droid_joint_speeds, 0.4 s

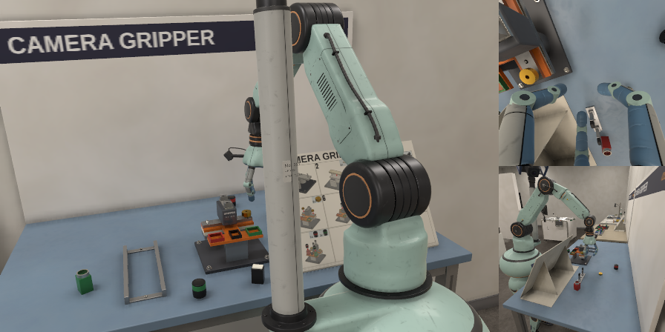R joints -7 30 98 5 48 53, 496 78 119, -3 7 -100, 65 -76 -7, 54, tips 0 -34 146, 31 18 146, -31 18 147. Torso joints 301. Base. Camera -625 420 574, 92 -26 -30, -29 -96 -4

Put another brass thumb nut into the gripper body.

[0.16, 0.39, -0.51, -0.12, 0.10, 0.64, 0.62, 0.000, 0.000, 0.000, 0.000, 0.000, 0.000, 0.000, 0.000, 0.000, 0.000, 0.000, 0.000, 0.000]
